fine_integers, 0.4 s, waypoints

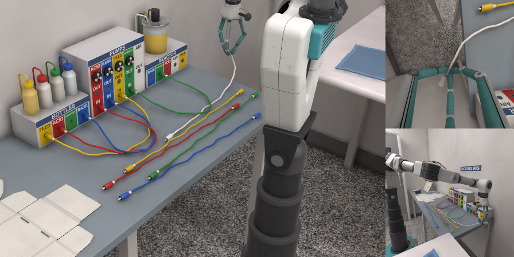R 468 -724 862, 0 0 -100, 76 65 0, 3, tips 0 -12 200, 4 3 200, -5 5 199. Base. Camera -275 1092 1795, 37 -75 -55, -89 -46 3
46757,-72413,86150,13075,28529,-14,313,0,-1158,19980,360,329,20016,-544,508,19855,0,0,0

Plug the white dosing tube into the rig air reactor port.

52579,-61565,85308,4813,30395,22,0,0,-540,19804,-406,-261,19643,-207,93,19703,4,8,0
